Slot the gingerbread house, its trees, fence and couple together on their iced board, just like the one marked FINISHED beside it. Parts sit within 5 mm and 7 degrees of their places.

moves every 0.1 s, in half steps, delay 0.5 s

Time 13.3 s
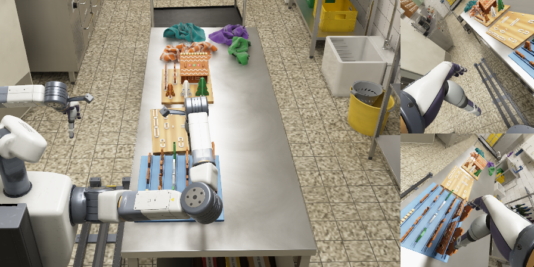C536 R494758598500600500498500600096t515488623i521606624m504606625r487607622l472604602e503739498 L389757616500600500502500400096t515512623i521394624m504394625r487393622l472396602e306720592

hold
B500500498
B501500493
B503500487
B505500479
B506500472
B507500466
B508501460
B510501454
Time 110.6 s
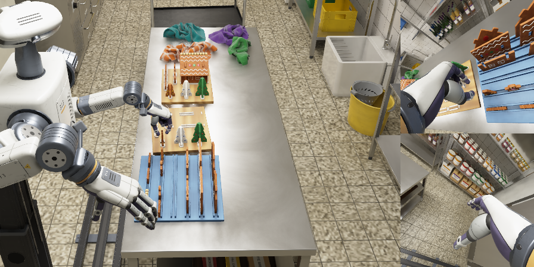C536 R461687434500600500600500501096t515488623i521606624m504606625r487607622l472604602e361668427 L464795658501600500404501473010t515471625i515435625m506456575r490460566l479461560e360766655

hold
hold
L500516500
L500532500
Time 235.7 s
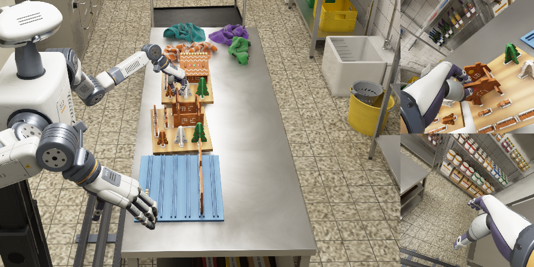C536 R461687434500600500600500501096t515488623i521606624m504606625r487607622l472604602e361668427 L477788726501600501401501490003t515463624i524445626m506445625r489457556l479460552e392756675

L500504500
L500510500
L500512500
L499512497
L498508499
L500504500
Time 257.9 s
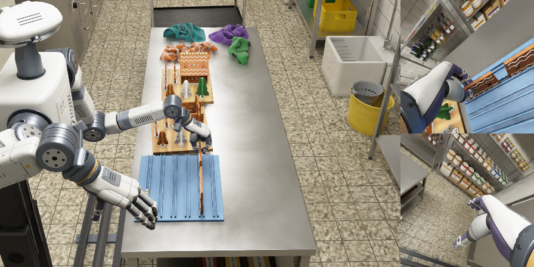C536 R461687434500600500600500501096t515488623i521606624m504606625r487607622l472604602e361669427 L503802639500600500400500498007t515465625i524442626m506443626r490460567l479461560e399775641

L500498500m499506497r500500497
L500482500r500500497l501499497
L499464502t501488496i499506497r500500497
L500440506502504501500r500500497l500500498
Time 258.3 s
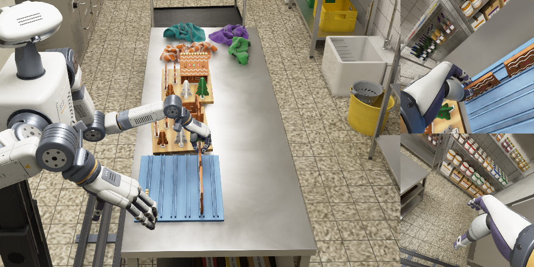C536 R461687434500600500600500501096t515488623i521606624m504606625r487607622l472604602e361669427 L503802639500600500400500498004t515464625i524445626m507445626r490460566l479461560e399775641

L498424512503508503500r500500497l500500498
L498414527507516509500
L496414543510526513500r500499497l500499498
L494420560513532516500
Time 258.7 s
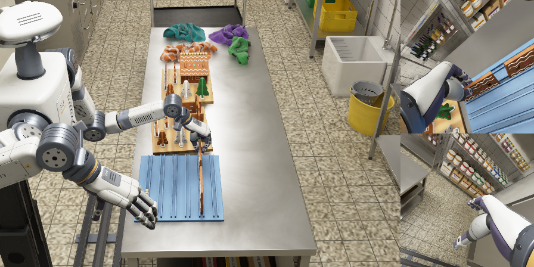C536 R461687434500600500600500501096t515488623i521606624m504606625r487607622l472604602e361669427 L503800639500600500400500498003t515463625i524444626m506444625r490460562l479460556e400775641

L492432570513532516500
L490442580513532516500r500499499l500499498
L488450586513532516500
L487458589513532516500e521448556
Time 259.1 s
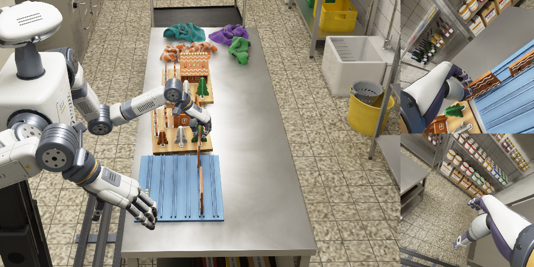C536 R461687434500600500600500501096t515488623i521606624m504606625r487607622l472604602e361669427 L502784643496600504400496506003t515463625i524444625m506444625r490460559l479460553e405772647

L487466589513532516500r499499499
L489472590513532516500
L487478594515532517500
L486484596515532517500
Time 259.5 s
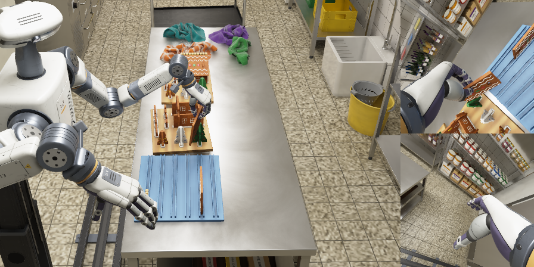C536 R461687434500600500600500501096t515488623i521606624m504606625r487607622l472604602e361669427 L500771659487598516405483528003t515463625i524444625m506444625r490459557l478458551e413762661

L486488596513532516500
L486492596514532514500
L486496597516532515500
L484502597515532517500
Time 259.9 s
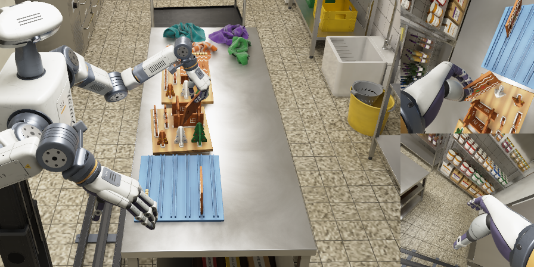C536 R461687434500600500600500501096t515488623i521606624m504606625r487607622l472604602e361669427 L497764678482594529417469547003t515463625i524444625m506444625r490458556l478458551e417751673

L484506595513532516500
L485514593514532514500
L485520593516532515500
L483528592515534517500
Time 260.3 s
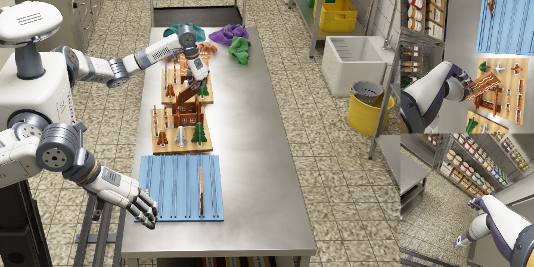C536 R461687434500600500600500501096t515488623i521606624m504606625r487607622l472604602e361669427 L493761702480587544437454562003t515463625i524444625m506444625r490458556l478458551e417737683

L486538587515534517500
L487556572516534515500
L489572551514532514500
L493578517510526513500
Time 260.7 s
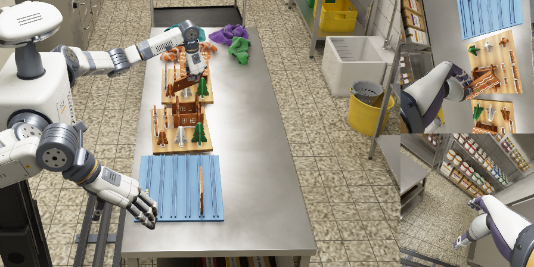C536 R461687434500600500600500501096t515488623i521606624m504606625r487607622l472604602e361669427 L491763720481581555455443568003t515463625i524444625m506444625r490458556l478458551e418731686

L499576487509520510500
L501562470507514505500
L503542469
L502520479
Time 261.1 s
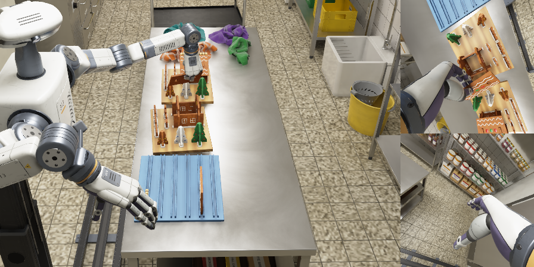C536 R461687434500600500600500501096t515488623i521606624m504606625r487607622l472604602e361669427 L488773737487573567479432570003t515463625i524444625m506444625r490458556l478458551e421727687

L501506492500500500500
L500500500
L500500500
Lr500499500l501501502
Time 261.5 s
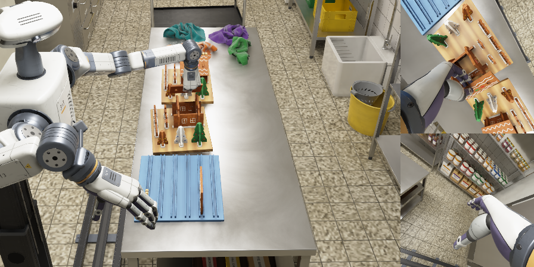C536 R461687434500600500600500501096t515488623i521606624m504606625r487607622l472604602e361669427 L487787735492568573492427568003t515463625i524444625m506444625r490458556l478458551e420732685

hold
hold
Ll501501501
hold
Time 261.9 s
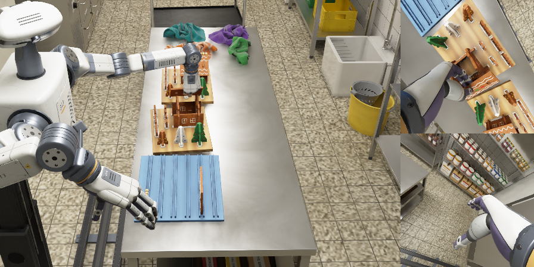C536 R461687434500600500600500501096t515488623i521606624m504606625r487607622l472604602e361669427 L488789733492568573492427568003t515463625i524444625m506444625r490458556l478458551e420733684

hold
hold
hold
hold
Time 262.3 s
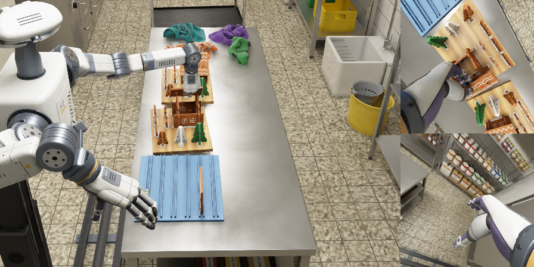C536 R461687434500600500600500501096t515488623i521606624m504606625r487607622l472604602e361669427 L488789733492568573492427568003t515463625i524444625m506444625r490457556l479459552e420733684

hold
L500504496506502500500
L498510489511504498500
L499514485
L501512487
L502510490
L501508492502500501500
hold
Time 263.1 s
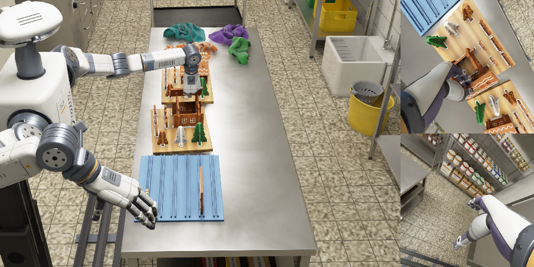C536 R461687434500600500600500501096t515488623i521606624m504606625r487607622l472604602e361669427 L488789733493566574493425566003t515463625i524444625m506444625r490457556l479460552e419734684

hold
hold
L500504496
L501508492
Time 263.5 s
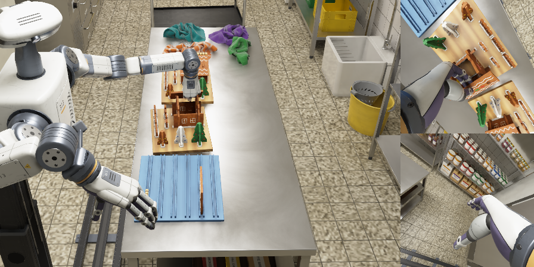C536 R461687434500600500600500501096t515488623i521606624m504606625r487607622l472604602e361669427 L488792731494565576493424564003t515463625i524444625m506444625r490457556l479460552e417736684

L502510490
L501508492
L500504494
hold
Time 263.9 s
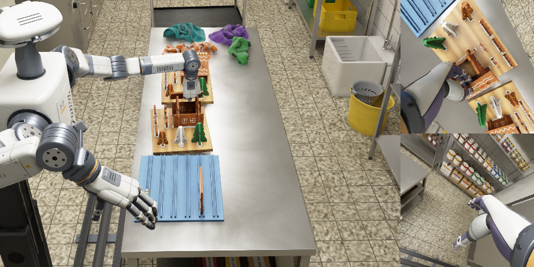C536 R461687434500600500600500501096t515488623i521606624m504606625r487607622l472604602e361669427 L488792730494564576493423564003t515463625i524444625m506444625r490457556l479460552e417736684

hold
hold
Lt500494498i499503499m500503499l500501501
Lt500499500i500500501m500501500l500500501
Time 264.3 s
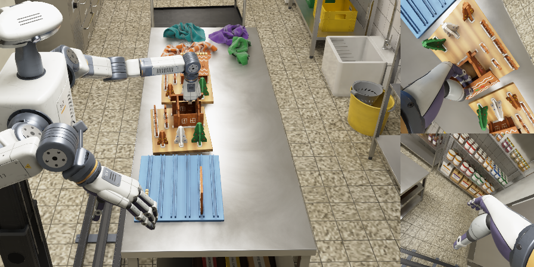C536 R461687434500600500600500501096t515488623i521606624m504606625r487607622l472604602e361669427 L488794728494564577493423564003t515463625i524445625m506445625r490457556l479460552e417737683

Lt500502500i500498500m500498500l500499500
L500500500t500504500i500496500m500496500l500499500
Lt500508500i501489500m500490500r500501502l501500501
Lt500507500i500492500m500492500r500500504l501501504
Lt500504500r500501504
Ll500500503
Lt500499500r500503504l500500502
Lr500502504
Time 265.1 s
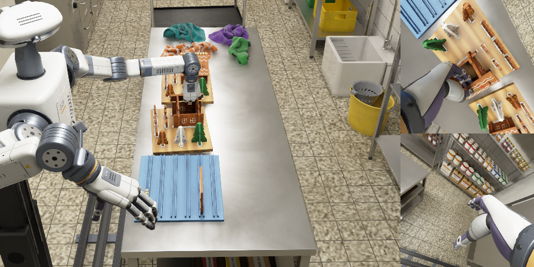C536 R461687434500600500600500501096t515488623i521606624m504606625r487607622l472604602e361669427 L488794728494564577493423564010t515467625i524441625m506442625r490457556l478459553e417737683

L500494494r500501504l500500502
L501484481
L502474468r500500502
L503466460l501501501
L503466458
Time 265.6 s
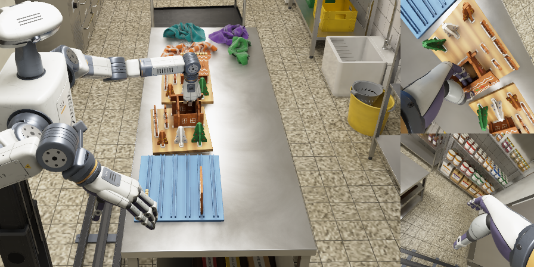C536 R461687434500600500600500501096t515488623i521606624m504606625r487607622l472604602e361669427 L488794728494564577493423564022t515472625i524435625m506435626r490459561l478460557e417737683

L504468463
L501480475
L500490489
hold
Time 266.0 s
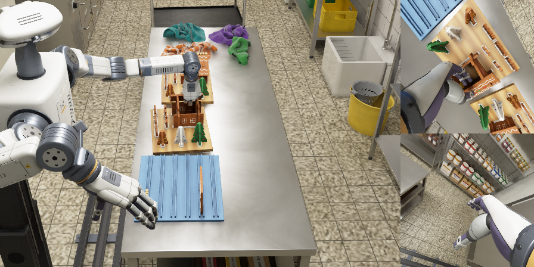C536 R461687434500600500600500501096t515488623i521606624m504606625r487607622l472604602e361669427 L488791725494564577493423564021t515471625i524435625m506435626r490460565l478460559e416737684

hold
hold
Lt500512500i500488500m500488500
Lt500524500i500477500m500477500
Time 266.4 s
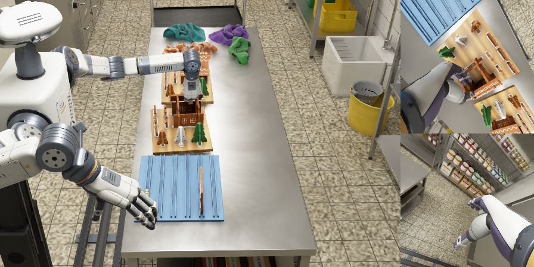C536 R461687434500600500600500501096t515488623i521606624m504606625r487607622l472604602e361669427 L489784717494564577493423564021t515471625i524435625m506435626r490460566l479461560e414737685

Lt500533499i500467500m500473501
Lt500530498i500474500m500470500
Lm500480499
Li500493498
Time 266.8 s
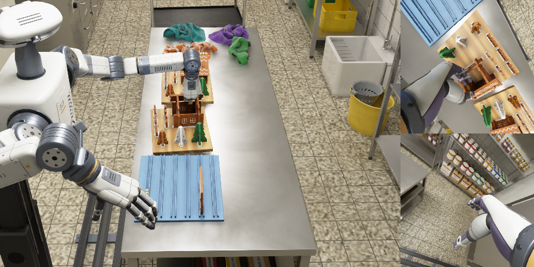C536 R461687434500600500600500501096t515488623i521606624m504606625r487607622l472604602e361669427 L489784717494564577493423564021t515471625i524435625m506435626r490460566l479461560e414737685

hold
hold
hold
hold
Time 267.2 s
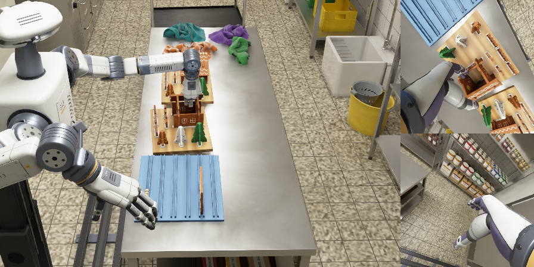C536 R461687434500600500600500501096t515488623i521606624m504606625r487607622l472604602e361669427 L489784717494564577493423564086t515504625i524401626m506404627r490460566l479461560e414737685

hold
hold
hold
hold
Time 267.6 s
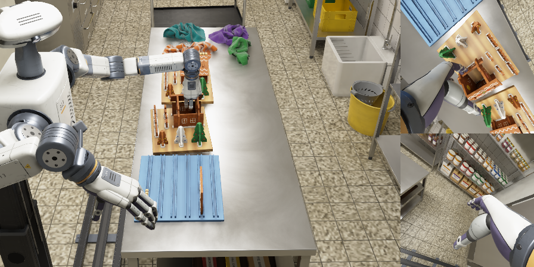C536 R461687434500600500600500501096t515488623i521606624m504606625r487607622l472604602e361669427 L489784717494564577493423564096t515512623i524394624m506394625r490460566l479461560e414737685

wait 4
L504486480498496499500t500490501i500508501m500506500
L506470462494492500500t500484501i500516501m500512500
L507458449487484499500t500486501i500515501m500512500
L508458447480476501500t500488500i500513500m500512500
L510462446476472501500t500487500i500513500m500512500
L512466447474470501500t500487500i500512500m500512500
L512470447474468501500t500488500i500512500m500512500e527496487
L511474444474468501500t500490500i500512500m500512500e521488495
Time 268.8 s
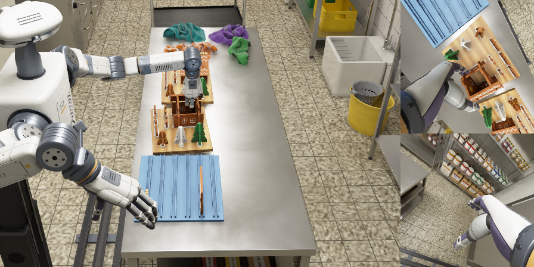C536 R461687434500600500600500501096t515488623i521606624m504606625r487607622l472604602e361669427 L489780712491566574490425566080t515500624i524407625m506402625r490460566l479461560e415737684

L511478444474468501500t500491500i500511500m500512500e514482503
L513482445475470499500t500491500i500505500m500512500e508482507
L513488445475470499500t500497500i500503500m500505500e503484508
L514494443474470501500t500499500m500502500e502486507
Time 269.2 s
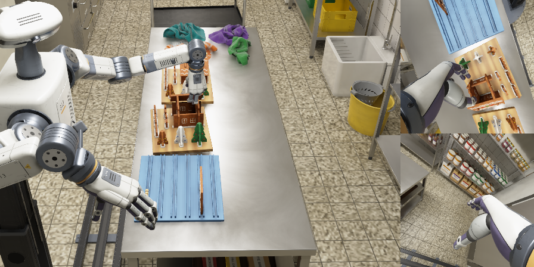C536 R461687434500600500600500501096t515488623i521606624m504606625r487607622l472604602e361669427 L491773700478578558476437574050t515485625i524422625m506417625r490460566l479461560e421737681

L514500443474468501500t501496499i499504499m500502499r500499499l500500499e499494504
L514506443474468501500t500499500i500501500m500501500r500499500l500499500e497508497
L513512445474470501500t500496499i500502500m500502500r500500499l500500499e495522490
L513516445475470499500t500501500i500499500m500499500r500500501l500500501
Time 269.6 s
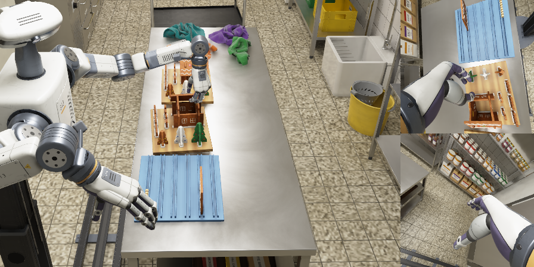C536 R461687434500600500600500501096t515488623i521606624m504606625r487607622l472604602e361669427 L493769687467587537459452577026t515474625i524433625m506432625r490460566l479461560e424734681

L511520444475470499500t500500501i500499500m500501500
L510524446474470501500t500501500
L510528448474470501500
L510532448475468499500
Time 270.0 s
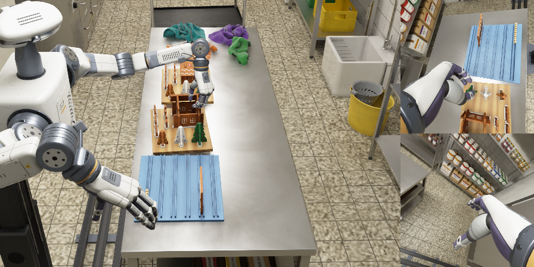C536 R461687434500600500600500501096t515488623i521606624m504606625r487607622l472604602e361668427 L496769674461591512442465573021t515472624i524436625m506434625r490460566l479461559e424733682

L509534450475468499500r500500499l500500499
L508534452474470501500
L506536451474470501500
L506536451475468499500
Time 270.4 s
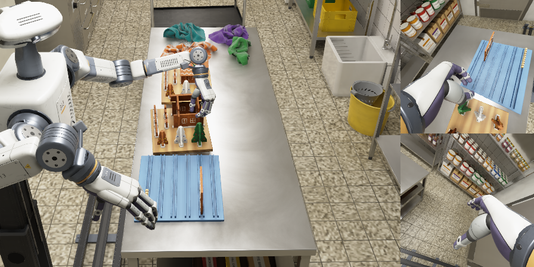C536 R461687434500600500600500501096t515488623i521606624m504606625r487607622l472604602e361669427 L498774661461591486426478564021t515471624i524435625m506435625r490460567l478461560e422739679

L504538450475468499500
L504540452475470499500
L502540451474470501500
L502540451474470501500
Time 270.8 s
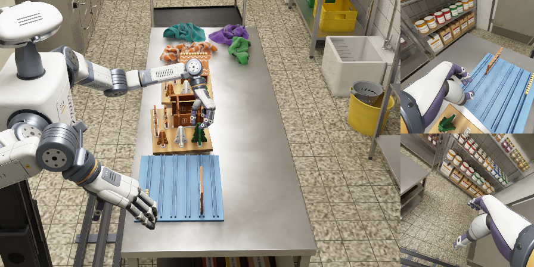C536 R461687434500600500600500501096t515488623i521606624m504606625r487607622l472604602e361669427 L500780650467586461414489549021t515471624i524435625m506435625r490460566l478461559e417748675

L502540451475470499500
L500540451477470499500
L499540448478472500500
L500540451480476501500
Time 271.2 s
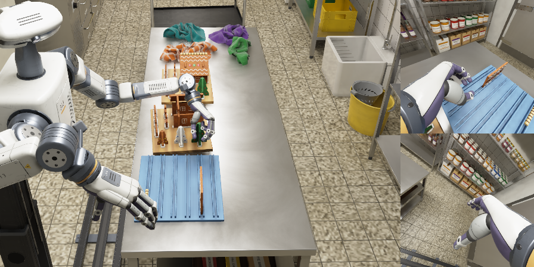C536 R461687434500600500600500501096t515488623i521606624m504606625r487607622l472604602e361669427 L502788639478577440405496530021t515472624i524435625m506435625r490460566l478461559e410757669

L499538452486484499500
L501530460492490499500
L501518477
L501506492
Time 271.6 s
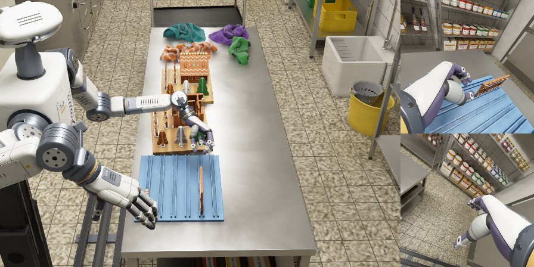C536 R461687434500600500600500501096t515488623i521606624m504606625r487607622l472604602e361669427 L503796628493565424400500509021t515472624i524435625m506435625r490460566l478461559e402766660

hold
L500500500
L501502498
L501508487
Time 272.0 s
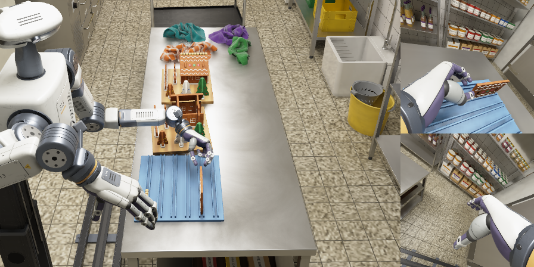C536 R461687434500600500600500501096t515488623i521606624m504606625r487607622l472604602e361669427 L503803619502557418400500498021t515472624i524435625m506435625r490460566l478461559e397772651

L500514478
L499518474
L501518477
L502514479
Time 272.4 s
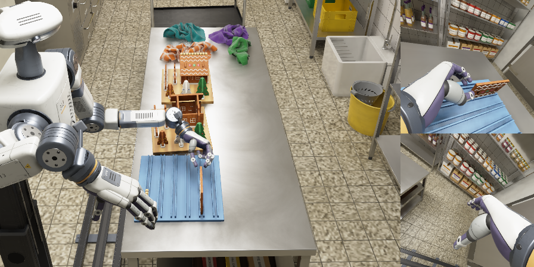C536 R461687434500600500600500501096t515488623i521606624m504606625r487607622l472604602e361669427 L503803618502557418400500498021t515472624i524435625m506435625r490460566l478461559e397772651

L500510483
L499506491
hold
hold
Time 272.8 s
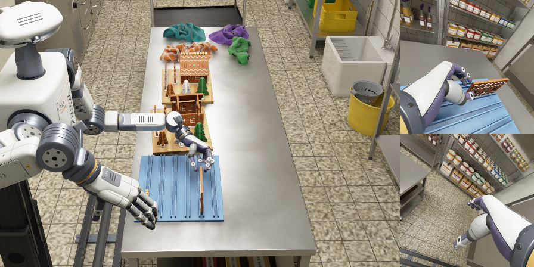C536 R461687434500600500600500501096t515488623i521606624m504606625r487607622l472604602e361669427 L503806614502558418400500498021t515472624i524435625m506435625r490460566l478461559e397773648

hold
Lt500496500i500504500m500505500
hold
Li500505500m500505500
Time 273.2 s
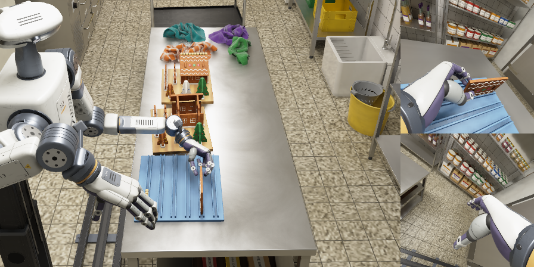C536 R461687434500600500600500501096t515488623i521606624m504606625r487607622l472604602e361669427 L503808611502557418400500498021t515472624i524435625m506435625r490460566l478461559e397774646

Lt500497500i500505500m500505500
Lt500497500i500505500m500505500
Lt500497500i500505500m500505500
Lt500497500i500505500m500505500
Lt500501500i500505500m501500500
Lt500498499i499501499m500502499
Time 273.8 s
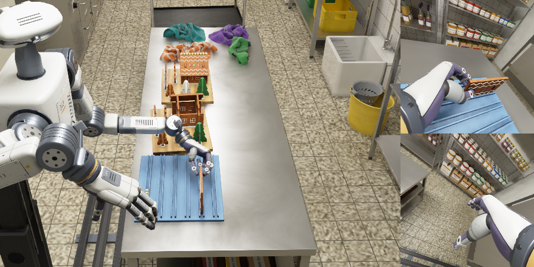C536 R461687434500600500600500501096t515488623i521606624m504606625r487607622l472604602e361669427 L503808611502558418400500498013t515468624i524440625m506440625r490460566l478461559e397774646

Lt501490497i499503498m500504497r500500498l501500499
Lt501483494i498505497m499507496r500500497l501499497
Lt502483494i498507497m499508496r500500497
L500490500r500500497l501500497
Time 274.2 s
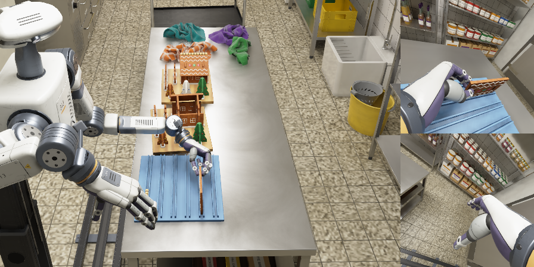C536 R461687434500600500600500501096t515488623i521606624m504606625r487607622l472604602e361669427 L503808611502558418400500498006t515466624i524445626m506445626r490460566l478461559e397774646

L500474500r500500497l500500498
L499452504499496502500t502485495l500500498
L495430509497492503500r500500497l500500498
L490420520492484505500
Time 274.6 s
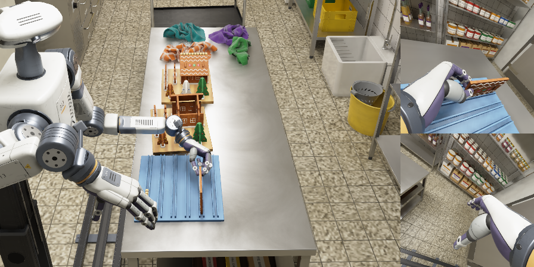C536 R461687434500600500600500501096t515488623i521606624m504606625r487607622l472604602e361669427 L503808611502558418400500498003t515464624i523446625m506446625r490460564l479460557e397774646

L485420533486476509500t501485495m500506497r500499497l500499498
L480426546483470511500e456498509
L475436553483468511500
L474446561480466512500r500499499l500499499
